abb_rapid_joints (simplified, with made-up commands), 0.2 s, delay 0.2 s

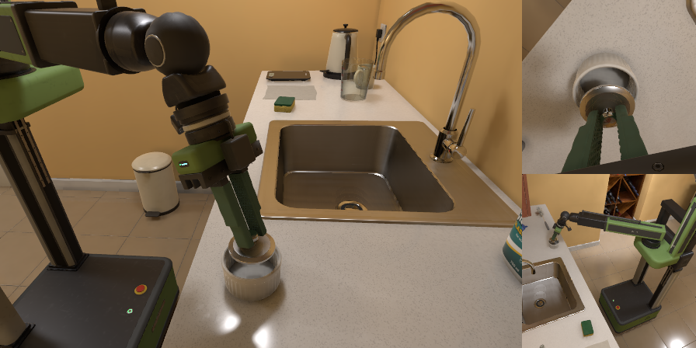R joints 31 184 0 -68 0, 732 -416 264, 32 -20 -93, 52 85 0, 19. Torso joints 741. Camera 782 -747 555, -8 86 -51, 100 8 -2
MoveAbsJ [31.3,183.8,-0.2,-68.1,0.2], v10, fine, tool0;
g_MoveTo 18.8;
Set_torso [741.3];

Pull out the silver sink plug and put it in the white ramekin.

MoveAbsJ [31.3,184.7,-0.2,-68.3,0.2], v150, fine, tool0;
g_MoveTo 0.1;
Set_torso [703.8];
